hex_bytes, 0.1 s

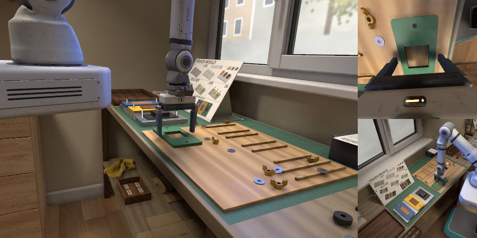R 2 237 784, 0 100 0, -90 0 -44, 110. Base. Camera 270, 1 24 97, 100 -5 0

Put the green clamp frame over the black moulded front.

7FF80182B800800800000800800800
